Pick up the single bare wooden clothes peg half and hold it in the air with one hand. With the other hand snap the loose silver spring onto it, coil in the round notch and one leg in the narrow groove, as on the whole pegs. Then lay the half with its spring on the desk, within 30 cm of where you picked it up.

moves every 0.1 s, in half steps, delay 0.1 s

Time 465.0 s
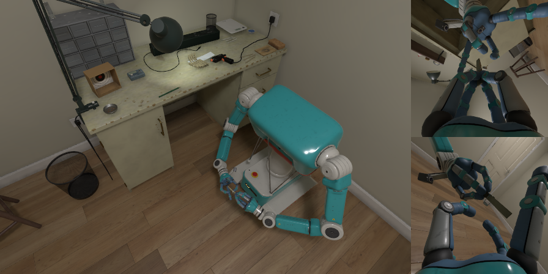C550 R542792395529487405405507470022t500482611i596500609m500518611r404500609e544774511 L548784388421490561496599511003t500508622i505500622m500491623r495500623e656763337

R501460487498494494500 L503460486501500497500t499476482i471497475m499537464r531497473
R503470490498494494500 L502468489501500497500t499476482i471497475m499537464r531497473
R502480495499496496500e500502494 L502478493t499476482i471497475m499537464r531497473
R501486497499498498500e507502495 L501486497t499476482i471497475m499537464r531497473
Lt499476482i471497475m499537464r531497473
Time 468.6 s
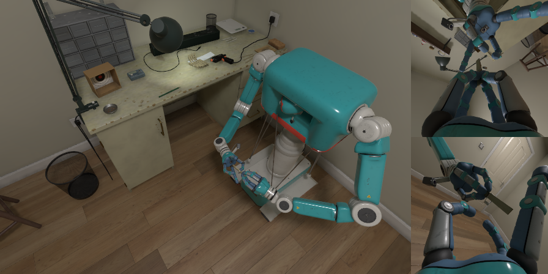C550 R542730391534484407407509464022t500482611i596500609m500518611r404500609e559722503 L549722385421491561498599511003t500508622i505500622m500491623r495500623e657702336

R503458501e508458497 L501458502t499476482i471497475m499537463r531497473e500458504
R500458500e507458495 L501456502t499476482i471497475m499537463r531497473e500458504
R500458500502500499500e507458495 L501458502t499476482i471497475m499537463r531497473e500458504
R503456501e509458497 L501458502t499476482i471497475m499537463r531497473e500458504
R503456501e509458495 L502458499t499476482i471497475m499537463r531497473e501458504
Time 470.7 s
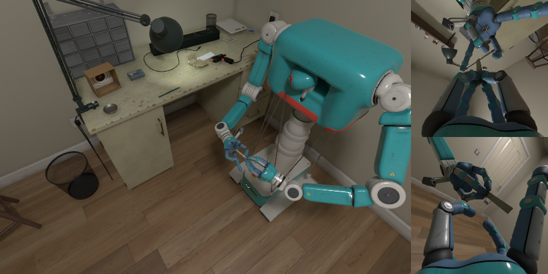C550 R542700392534483407407511464022t500482611i596500609m500518611r404500609e566689497 L549692385421491561498599512003t500508622i505500622m500491623r495500623e657669339

Rt500470514m500532514 Lt499476482i471497475m499537463r531497473
Rt500456512m500545512 Lt499476482i471497475m499537463r531497473
Rt500458504m500542504 Lt499476482i471497475m499537463r531497473
Rt500471498m500529498 Lt499476482i471497475m499537463r531497473
Rm500515497 Lt499476482i471497475m499537463r531497473
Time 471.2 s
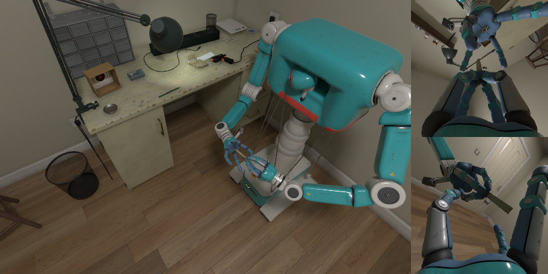C550 R542700392534483407407511464103t500441626i596500609m500558626r404500609e566689497 L549692385421491561498599512003t500508622i505500622m500491623r495500623e657669339

Lt500477482i472500475
Lr530500473
Rt500509500m500492500
R501492502t500513500m500488500 L501494502t499476482i471497475m499537463r531497473
R499488503499498498500 L499488503501500497500t499476482i471497475m499537463r531497473
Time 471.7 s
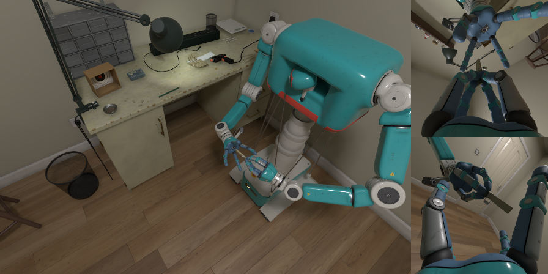C550 R542700392534483407407511464123t500432624i596500609m500568624r404500609e566689497 L549692385421491561498599512003t500508622i505500622m500491623r495500623e657669339

R500486504499494496500t500509499m500490499 L500484504501498497500t499476482i471497475m499537463r531497473
R498480507499492496500t500506500m500490500 L498480507501498497500t499476482i471497475m499537463r531497473
R496474508498492494500t500505500m500489500 L497476510t499476482i471497475m499537463r531497473
R495470508497490492500t500505500m500488500 L498468511504498499500t499476482i471497475m499537463r531497473
R493464511497488491500t500506500m500489500 L496466512505498496500t499476482i471497475m499537463r531497473
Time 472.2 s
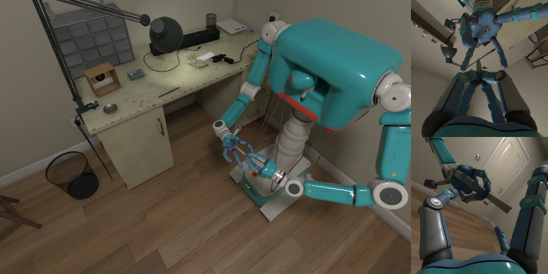C550 R541694394539480410411515457091t500446623i596500609m500550623r404500609e563688498 L548686387420492559500599514003t500508622i505500622m500491623r495500623e657668337

R494458513496486489500t500507500m500489500 L494462513505498496500t499476482i471497475m499537463r531497473
R493456515496484489500t500508500m500488500 L495456515505496496500t499476482i471497475m499537463r531497473
R491452516495482487500t500508500m500488500 L495452517504496494500t499476482i471497475m499537463r531497473
R491448516494482485500t500507500m500488500 L494448517504496494500t499476482i471497475m499537463r531497473
R491446516494482485500t500509500m500487500 L492448518505496496500t499476482i471497475m499537463r531497473
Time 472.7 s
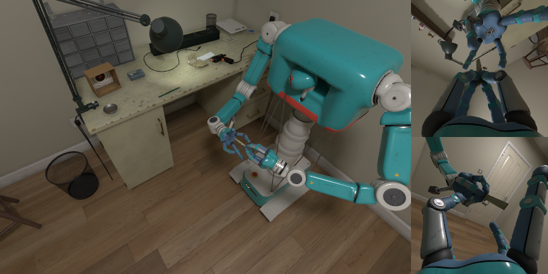C550 R540683397549472417420522445067t500456623i596500609m500536624r404500609e558687498 L547676391418493557505598518003t500508622i505500622m500491623r495500623e657666336

R491446516494482485500t500512500m500487500 L494448519505496496500t499476482i471497475m499537463r531497473
R491446516494482485500t500512500m500487500 L494446519507496495500t499476482i471497475m499537463r531497473
R491448516494482485500t500512500m500494500 L494448517507498495500t499476482i471497475m499537463r531497473
R492448518494482485500t500513500m500494500 L492448518505498496500t499476482i471497475m499537463r531497473
R491448516494482485500t500510500m500498499 L492448520504496494500t499476482i471497475m499537463r531497473
